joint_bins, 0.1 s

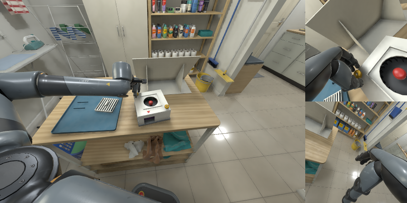R joints 7 81 52 104 -94 112 -172, 380 -418 372, 1 0 -100, 100 0 1, 96, tips 17 -13 122, 29 106 123, 6 107 125, -18 107 121. L joints 73 88 -79 131 53 -65 83, 560 233 111, 0 -1 -100, -98 -19 0, 29, tips 16 -24 124, 26 -69 124, 6 -70 124, -13 -40 66. Torso joints 595. Base. Head 15 45. Camera 128 20 512, 68 18 -71, 25 -97 0

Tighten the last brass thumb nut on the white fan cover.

128 129 128 127 128 128 128 255 128 128 128 128 128 128 128 128 128 128 128 128 138 115 122 123 134 100 162 71 128 126 128 128 129 128 128 129 128 128 128 128 127 128 128 128 128 128
